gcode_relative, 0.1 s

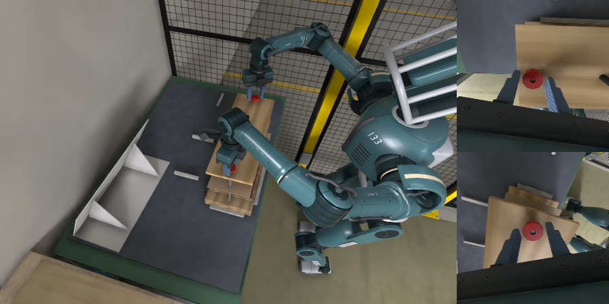R 493 -207 282, 0 0 -100, -93 -37 0, 42. L 547 152 282, 1 0 -100, -34 -94 0, 42. Base. Camera 500 631 985, 7 -60 -79, -99 -13 1

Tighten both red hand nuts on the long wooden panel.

T1 G91 G1 X-0.1 Y-0.4 Z-3.4
T2 G91 G1 X0.1 Y0.3 Z-3.4
